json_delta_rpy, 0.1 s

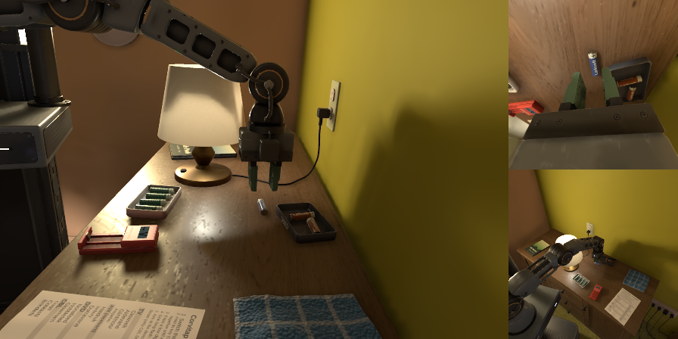R 297 585 61, 0 0 -100, 19 98 1, 29. Camera 851 362 299, -88 33 -34, 33 94 5

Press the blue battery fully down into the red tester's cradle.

{"arm": {"position": {"x": -0.2, "y": -0.3, "z": -6.7}, "rotation": {"roll": -0.3, "pitch": 0.4, "yaw": -0.3}}}
